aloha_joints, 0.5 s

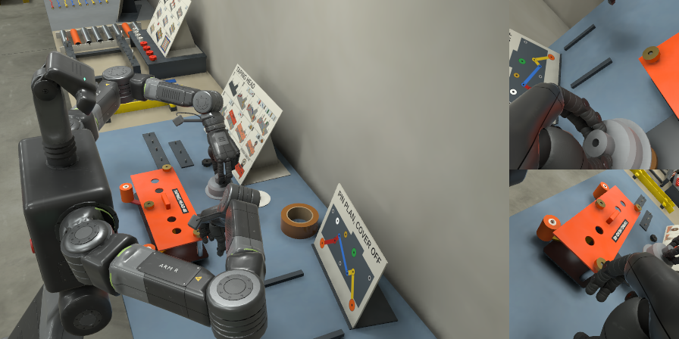R joints 101 56 -98 128 115 -55 -35, 296 -102 183, 0 0 -100, -16 99 0, 44, tips 15 17 124, 24 76 125, 6 76 125, -10 40 66, -22 39 59. L joints 94 59 -92 108 116 -61 -42, 410 172 178, 0 0 -100, -8 100 0, 21, tips 15 -27 124, 24 -63 126, 6 -62 125, -10 -43 56, -22 -42 51. Torso joints 332. Base. Camera 11 -1030 1063, 32 76 -56, 92 -39 1
[1.647, 1.022, -1.607, 1.882, 2.016, -1.067, -0.737, 0.21, 0.015, -0.027, 0.124, 0.024, -0.063, 0.126, 0.006, -0.062, 0.125, -0.010, -0.043, 0.056, -0.022, -0.042, 0.051, 1.761, 0.975, -1.712, 2.232, 2.002, -0.957, -0.609, 0.45, 0.015, 0.017, 0.124, 0.024, 0.076, 0.125, 0.006, 0.076, 0.125, -0.010, 0.040, 0.066, -0.022, 0.039, 0.059, 0.332, 0.000, 0.000, 0.000]

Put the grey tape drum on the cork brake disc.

[1.616, 1.014, -1.604, 1.855, 2.048, -1.062, -0.763, 0.06, 0.019, -0.051, 0.116, 0.021, -0.047, 0.120, 0.006, -0.054, 0.121, -0.011, -0.042, 0.056, -0.022, -0.042, 0.051, 1.761, 0.975, -1.712, 2.232, 2.002, -0.957, -0.609, 0.46, 0.015, 0.017, 0.124, 0.024, 0.076, 0.125, 0.006, 0.075, 0.125, -0.010, 0.041, 0.066, -0.021, 0.040, 0.060, 0.332, 0.000, 0.000, 0.000]
